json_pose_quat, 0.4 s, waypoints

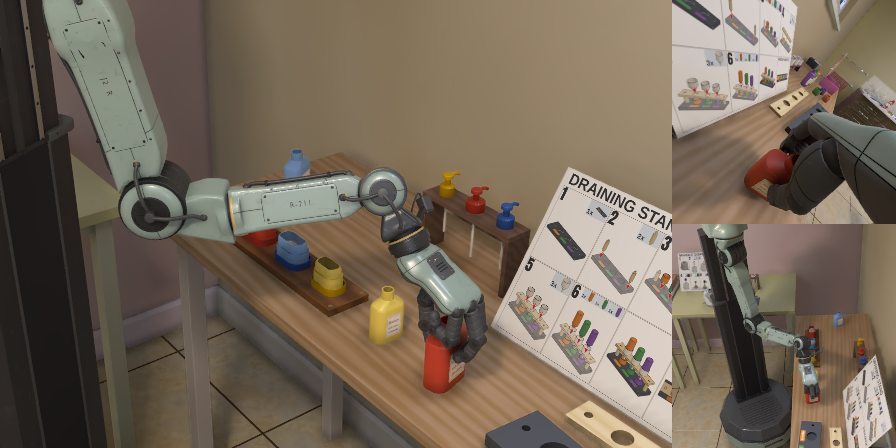R 589 169 73, 0 0 -100, 97 -25 0, 40, tips 19 25 149, 30 83 150, 8 84 150, -13 48 79. Base. Camera 962 -1043 983, -37 79 -49, 90 43 2
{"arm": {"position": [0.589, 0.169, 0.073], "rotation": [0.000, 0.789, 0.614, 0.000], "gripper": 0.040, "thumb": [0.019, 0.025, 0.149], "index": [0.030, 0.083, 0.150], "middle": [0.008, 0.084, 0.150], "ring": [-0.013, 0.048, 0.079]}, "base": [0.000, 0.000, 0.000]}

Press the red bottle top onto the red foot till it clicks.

{"arm": {"position": [0.588, 0.170, 0.090], "rotation": [0.002, 0.792, 0.610, 0.001], "gripper": 0.020, "thumb": [0.023, 0.067, 0.134], "index": [0.028, 0.059, 0.143], "middle": [0.007, 0.062, 0.141], "ring": [-0.013, 0.048, 0.074]}, "base": [0.000, 0.000, -0.001]}
